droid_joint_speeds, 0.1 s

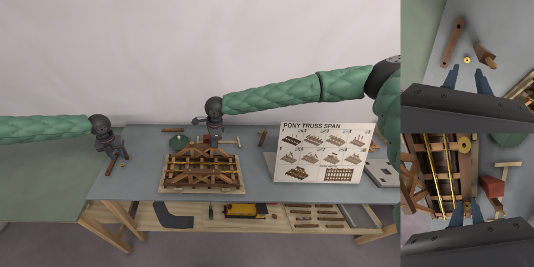R joints 96 32 -113 112 87 -69 158, 679 -43 1027, 0 0 -100, 98 20 0, 18. L joints 98 70 -123 116 81 -65 -117, 633 433 966, 0 -1 -100, 27 -96 1, 38. Torso joints 831. Base. Head 1 43. Camera 148 5 1595, 73 2 -69, 3 -100 0

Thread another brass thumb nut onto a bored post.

[0.00, 0.00, 0.00, 0.00, 0.00, 0.00, 0.00, 0.70, 0.00, 0.00, 0.00, 0.00, 0.00, 0.00, 0.00, 0.66, 0.000, 0.000, 0.000, 0.00, 0.00, 0.00]
